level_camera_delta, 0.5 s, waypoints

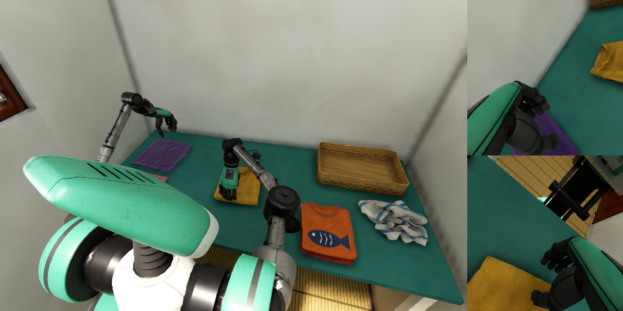R -21 757 699, 8 95 29, -24 30 -92, 44, tips 14 17 125, 21 76 125, 4 76 126, -12 76 122, -28 79 109. L -319 568 895, 0 100 1, -67 0 -74, 40, tips 14 -19 125, 21 -75 125, 4 -74 125, -13 -75 122, -28 -77 109. Base. Camera 1651, -2 62 78, 100 4 0

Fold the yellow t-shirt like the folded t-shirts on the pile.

R499513500500489500501t500500500i500500500m500500500r500500500l500500500 L500500500500500500501t500500500i500500500m500500500r500500500l500500500 B500500500
